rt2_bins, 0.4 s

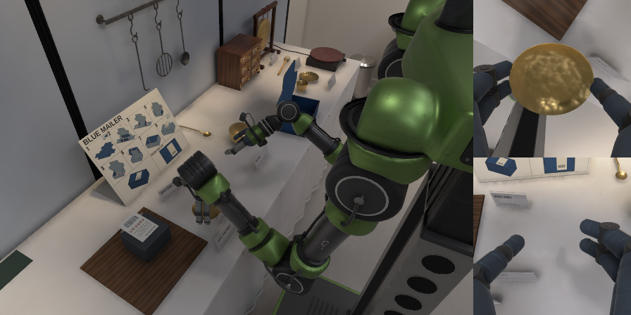R 529 -140 232, 71 0 -70, 0 -100 0, 60, tips 0 -39 145, 12 38 146, -12 38 147. L 474 141 220, 0 0 -100, 42 -91 0, 81, tips 0 49 145, 12 -48 146, -12 -49 146. Base. Camera 100 671 1006, 34 -66 -67, -89 -46 1

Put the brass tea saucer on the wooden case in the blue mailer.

0 128 128 128 128 128 128 133 128 128 128 128 128 128 128 128 128 128 128 128 128 128 128 122 128 128 128 128 128 128 128 128 128 117 51 131
